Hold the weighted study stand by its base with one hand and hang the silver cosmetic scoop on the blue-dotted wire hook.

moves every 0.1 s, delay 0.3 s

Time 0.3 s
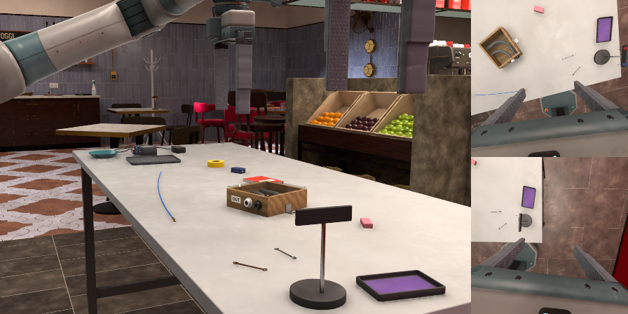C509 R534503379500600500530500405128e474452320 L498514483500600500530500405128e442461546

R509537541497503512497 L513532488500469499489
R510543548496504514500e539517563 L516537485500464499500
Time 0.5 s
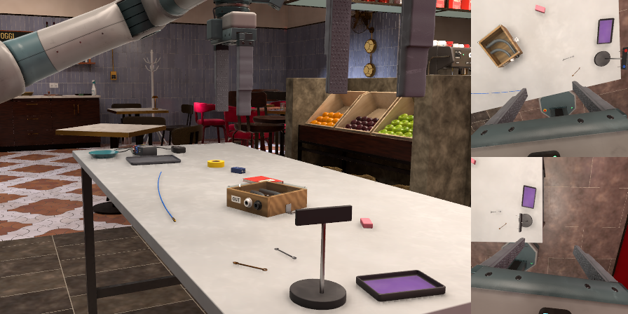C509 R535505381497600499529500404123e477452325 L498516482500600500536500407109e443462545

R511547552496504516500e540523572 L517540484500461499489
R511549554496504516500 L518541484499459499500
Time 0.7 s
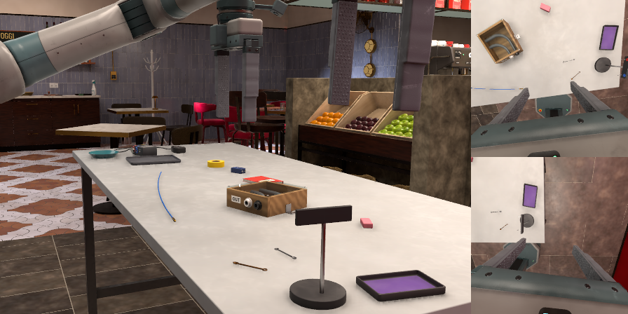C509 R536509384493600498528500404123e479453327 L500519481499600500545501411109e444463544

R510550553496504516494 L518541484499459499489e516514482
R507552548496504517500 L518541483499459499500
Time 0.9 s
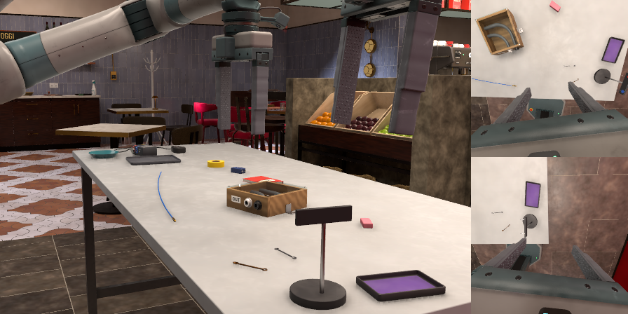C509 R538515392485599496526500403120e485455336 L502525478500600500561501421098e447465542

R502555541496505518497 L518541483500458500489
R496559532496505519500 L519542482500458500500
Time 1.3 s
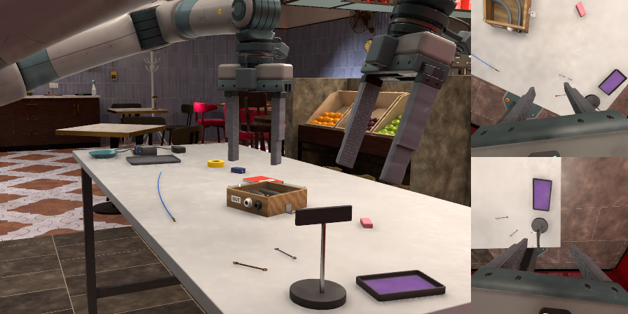C509 R542532408466594492522500402114e497466361 L509539473500600500590500457076e452469536

R487545506498504515500e506553541 L514533486500467499500
R488534502498503512500e500538538 L512527488500472499500
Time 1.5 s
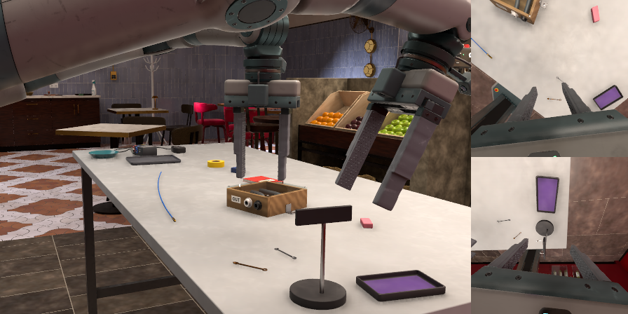C509 R542541414456589491519500402111e501475372 L512546470499600500598501480065e455472532

R489526501498502509500e498527538 L510525490500474499493
R490521501499502507500e497520537 L511524490500475499500
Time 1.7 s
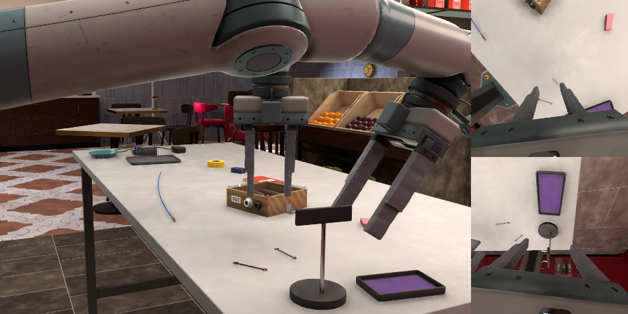C509 R540551417445583491516500401108e503486379 L515553468499600500600501502055e457475529

R493514501499501504500e497516530 L509522491500477499500
L507517493500482499500
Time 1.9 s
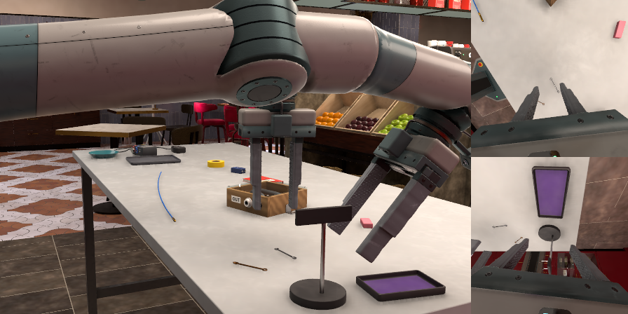C509 R538559417438578492513500401108e504494387 L518559465499600500597501523048e460478525

L504510495500489499500
L502505498
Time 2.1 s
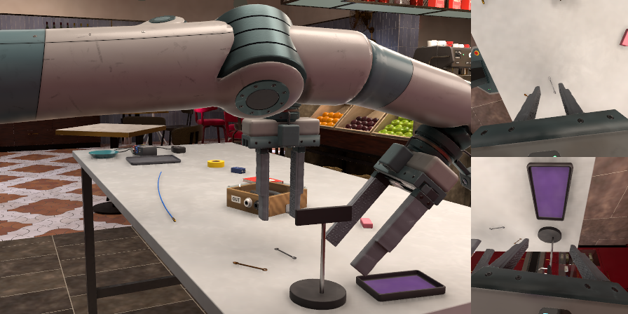C509 R537562418435575492512500401108e503495390 L520562464500600500594500533048e461479523

L500502500500498500497
L499500500500499500497
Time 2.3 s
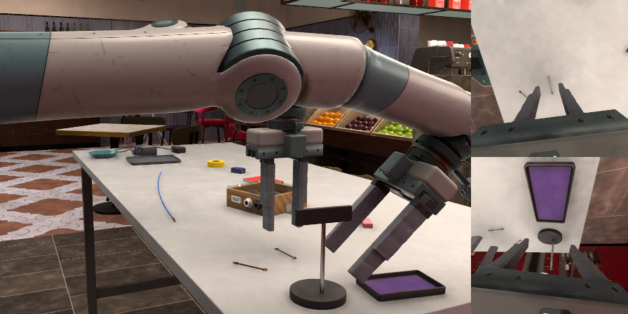C509 R537564418434574492512500401108e503496393 L521565462500600500590500544048e462481521

L499499500500500500497
hold
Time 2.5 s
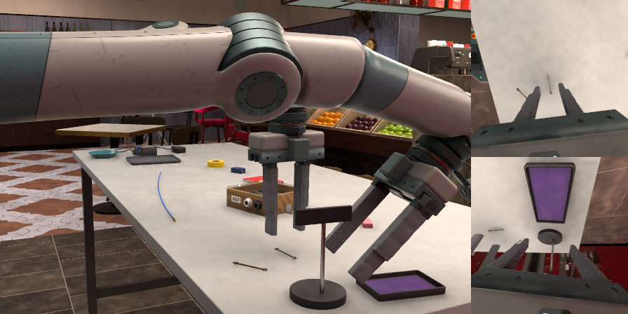C509 R537564418434574492512500401108e503496393 L522566462500600500588500548048e462482520

hold
hold
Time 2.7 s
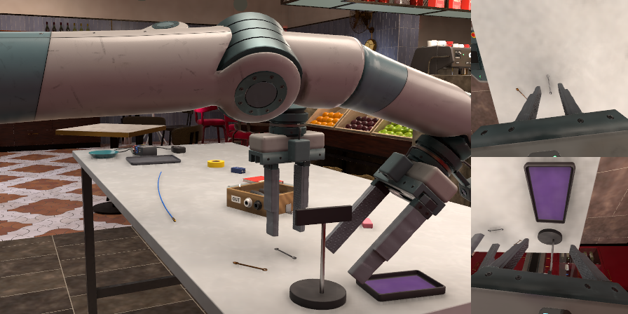C509 R537564418434574492512500401108e503496393 L522567462500600500587500548045e462482520

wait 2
R496498500 L498499501
R495498500 L497498501
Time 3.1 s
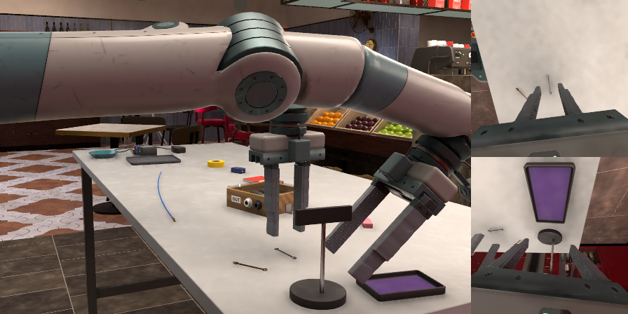C509 R537564418434574492512500401108e503496393 L522567462500600501588500548045e462482520

R495497500
hold
hold
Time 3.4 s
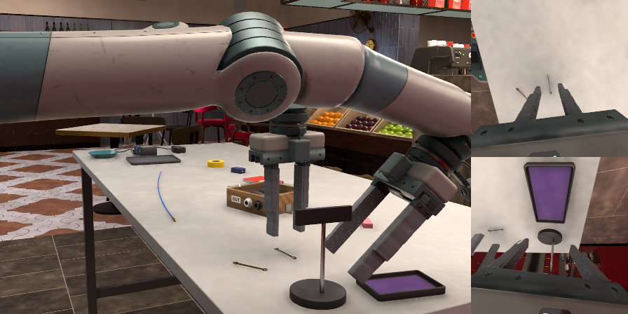C509 R537564418434574492512500401108e503496393 L522567462500600501588500548045e462482520

hold
R494503499500500500497 L499502501500500500495
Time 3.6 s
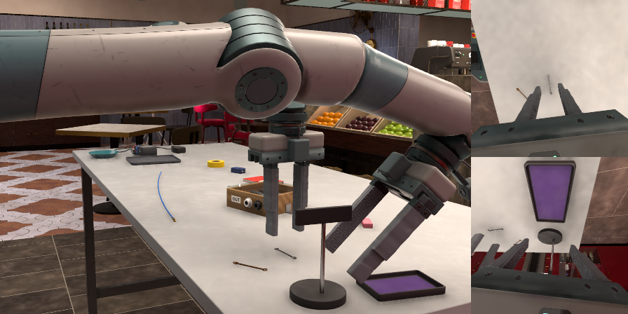C509 R537564418434574492512500401108e503495393 L522566462500600501588500548045e462482520

R489507498 L499506501500500500479
R482513497500499500495e503496483 L499513500
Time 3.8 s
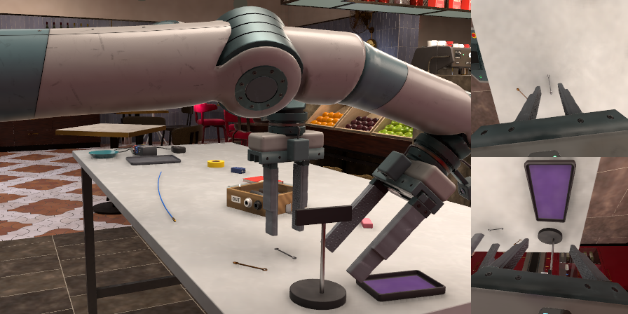C509 R536563418434574492512500401108e503494392 L522566462500600501588500548045e462481520

R477518497500498500491e503499474 L499519500499501500493
R476521497e502502472 L499521500
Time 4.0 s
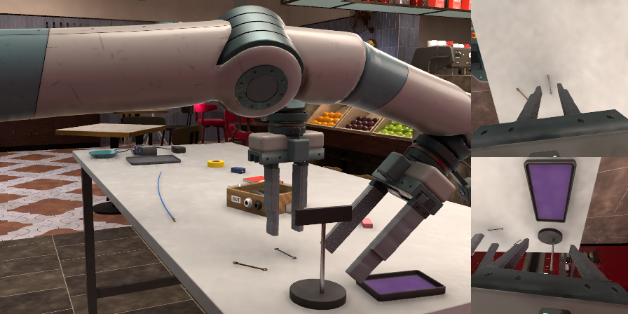C509 R536564418434574492512500401105e503494392 L522567462500600501588500548027e462482520

R478519498e503506477 L499520500
R483514499500499500500e501509483 L499516500
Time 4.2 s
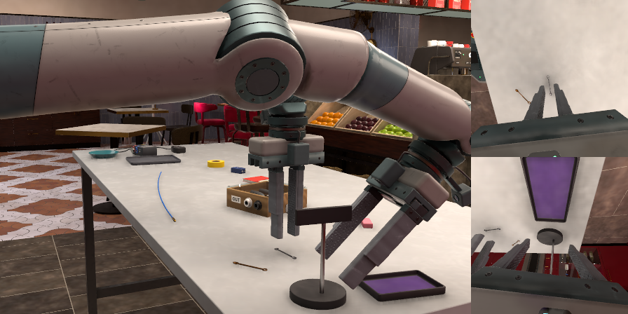C509 R533567417434574491513500401096e503492389 L522569462500600501588500548017e462483520

R488509500e501511489 L498513500
L499508500
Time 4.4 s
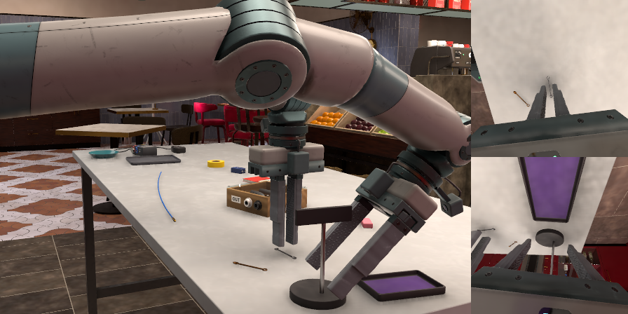C509 R529571416434574490514499401096e504491382 L522574462500600500588501547017e463486520

L499505500
hold
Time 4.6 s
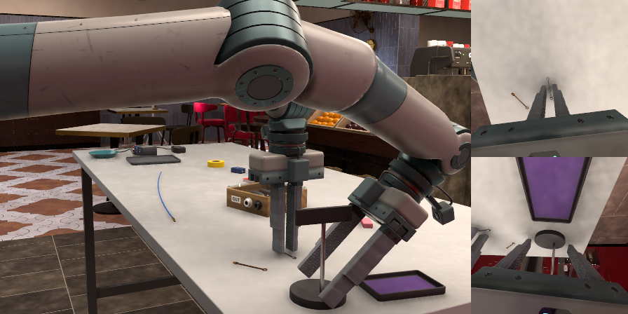C509 R527573416434574490515499401096e504492379 L522576462499600500588501547017e463487520

hold
L498503501500500500500
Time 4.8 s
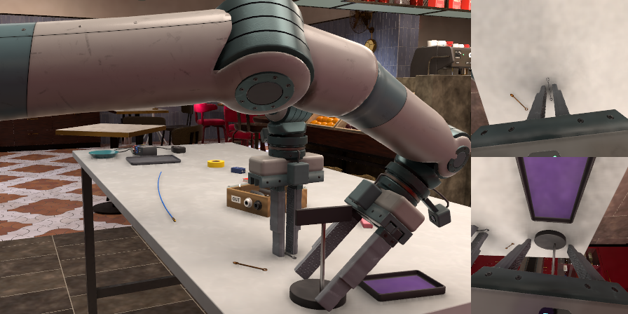C509 R526574416434574490515499401096e504493378 L522577462500600500588500547017e463487520

R499499500500500499468 L498503501500500500483
hold
hold
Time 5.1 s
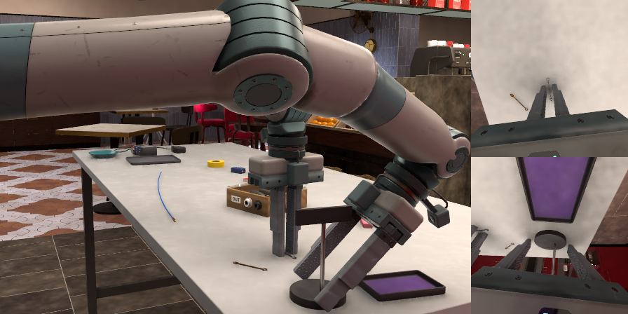C509 R526574416434574490515500401096e504493378 L522577462500600500588500547017e463487520

R499499500500500500500
hold
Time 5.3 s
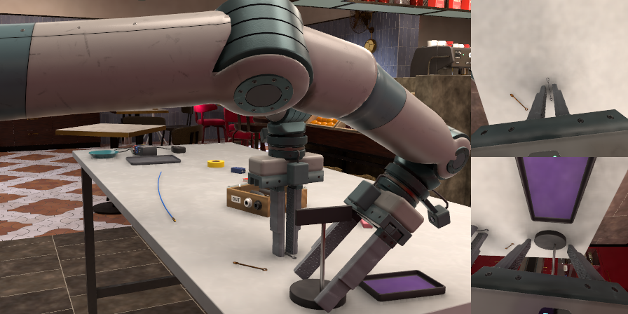C509 R526574416434574490515500401095e504493378 L522577462500600500588500547016e463487520

hold
hold
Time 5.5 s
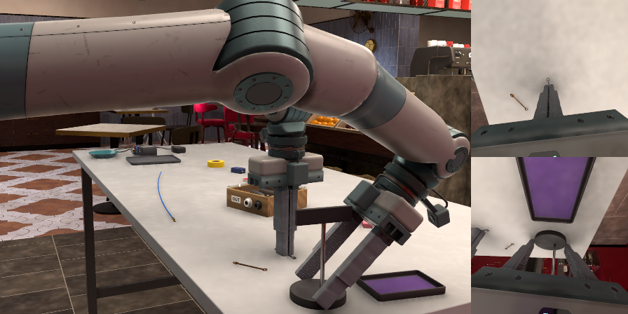C509 R526574416434574490515500401079e504493378 L522577462500600500588500547001e463487520

L499503500
hold
R500499500
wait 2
R500499501
hold
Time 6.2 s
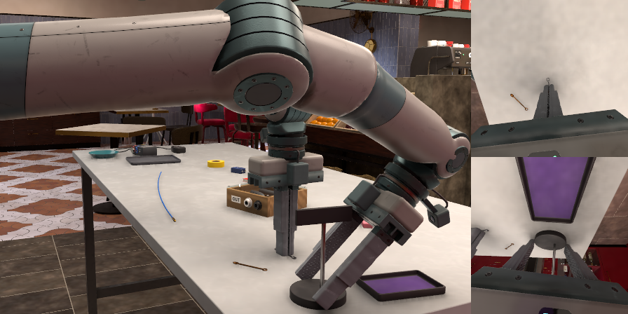C509 R526574416434574490515500401079e504493378 L522577462500600500588500547001e463487520

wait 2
L499501501
L499498500
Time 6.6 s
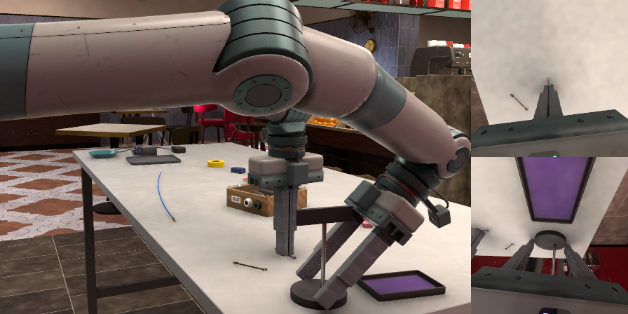C509 R526574416434574490515500401079e504493378 L522577462500600500588500547001e463488520

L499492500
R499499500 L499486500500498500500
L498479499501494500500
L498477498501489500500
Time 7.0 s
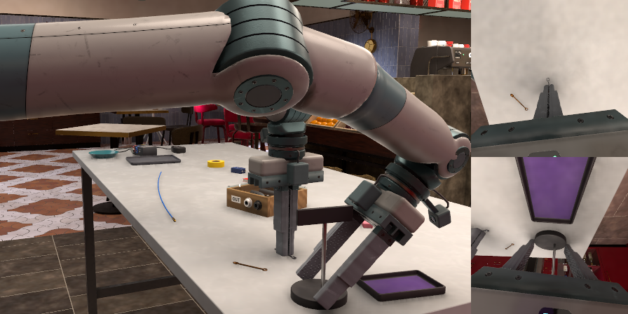C509 R526574416434574490515500401079e504493378 L522576462500600500588500547001e463487520

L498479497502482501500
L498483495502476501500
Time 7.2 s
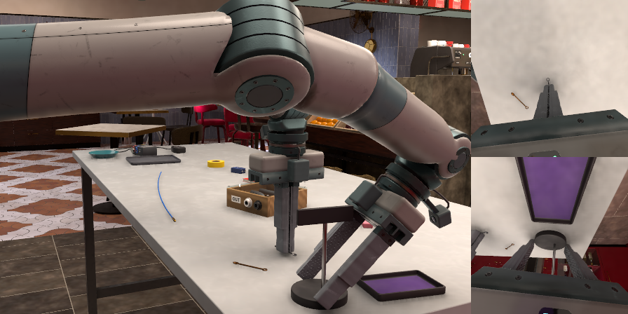C509 R527574416434574490515500401079e504493378 L522574462500600500587500548001e463487520

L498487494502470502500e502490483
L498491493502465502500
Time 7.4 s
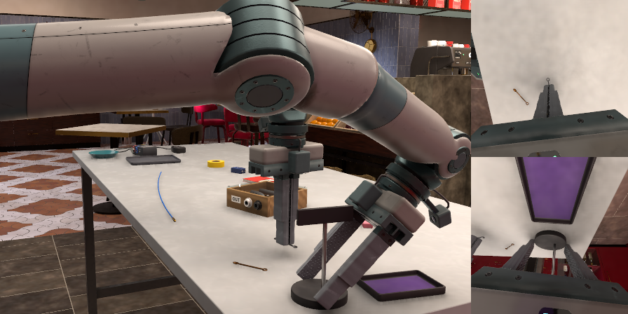C509 R527574416434574490515500401079e504493378 L522571461500600501584500554002e463484520

L498493493502462503500
L498494492502461503500
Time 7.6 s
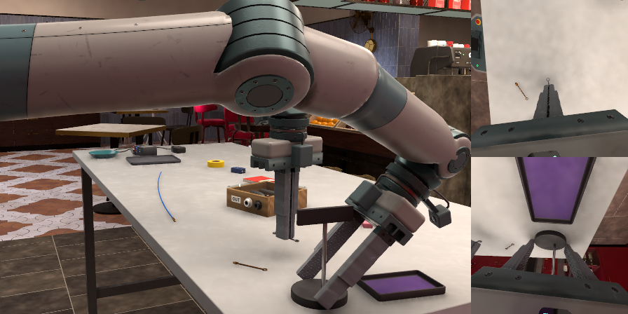C509 R527574416434574490515500401079e504493378 L522568460499600502576500565002e463482518

L498494492502460504500
L498495492502460504500
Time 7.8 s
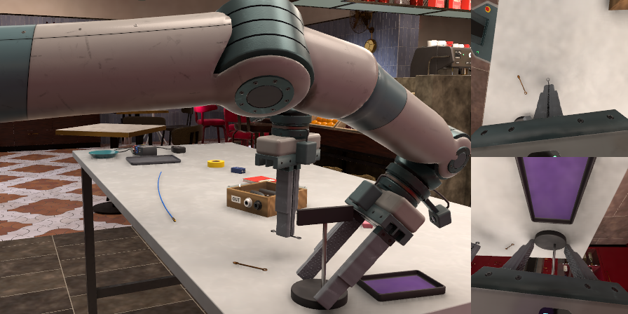C509 R527574416434574490515500401079e504493378 L521567459497600502561500579001e463480516

L498495492501460504500
L498495492500460504500
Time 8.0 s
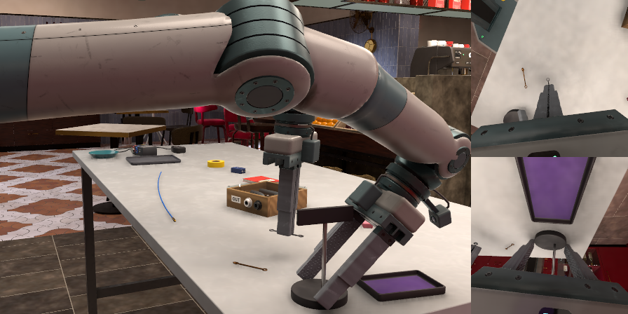C509 R527574416434574490515500401079e504493378 L521566458494600503542500591001e464479513

L497494492500460503500
L497494492500460503500
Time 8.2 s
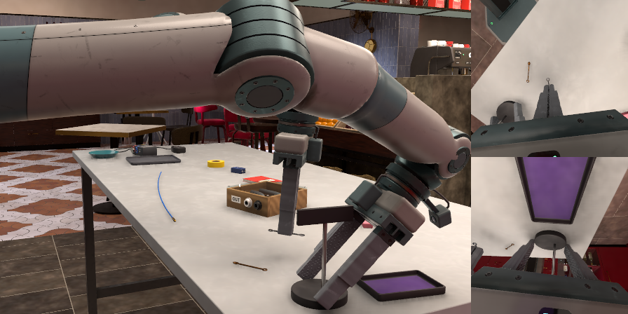C509 R527574416434574490515500401079e504493378 L521565456490600502515500599001e464479509

L498494492499461504500
L498494491498461505500
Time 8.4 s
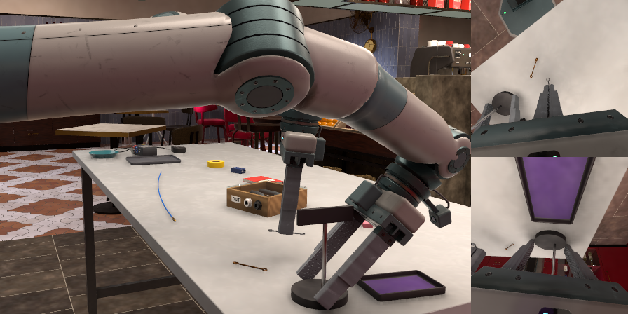C509 R527574416434574490515500401079e504493378 L521564455488599499492500600001e464479508

L498493490496462507500
L497492488494463509500e501505501
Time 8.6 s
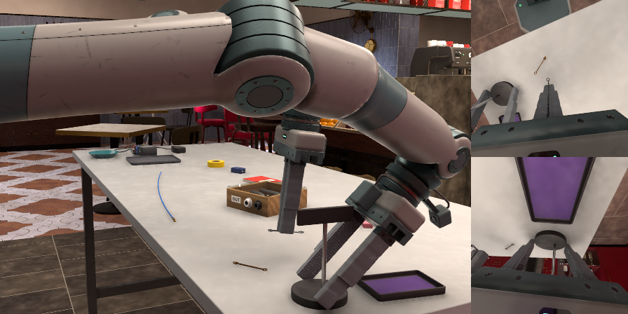C509 R527574416434574490515500401079e504493378 L521564454487599497475500597001e464478508

L497491485490465512500
L497490483487466513500
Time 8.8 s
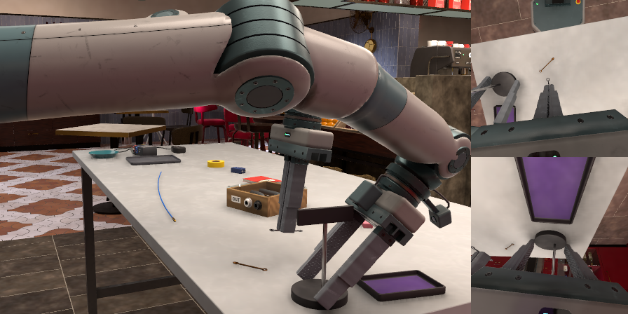C509 R527574416434574490515500401079e504493378 L521563452485599493455500589001e464478508

L497488480483468514500
L496487479480469514500
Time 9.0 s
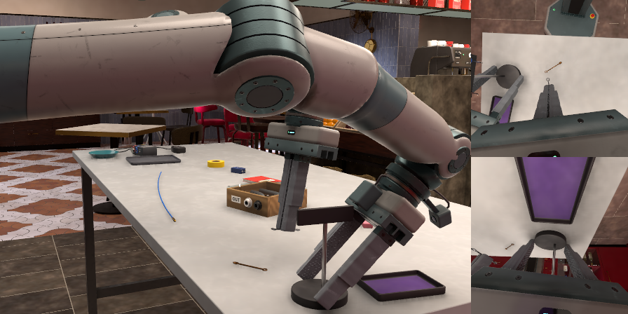C509 R527574416434574490515500401079e504493378 L520562449482597484433500575001e464479509

L496487479478470513500
L496486478476470511500
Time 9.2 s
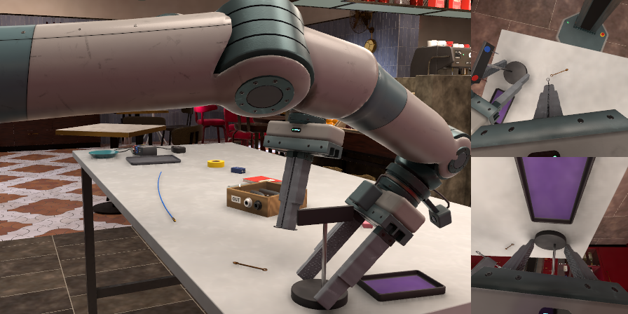C509 R527574416434574490515500401079e504493378 L520560447479595475423500564001e464480510

L496487478475470509500
L496486478474470507500
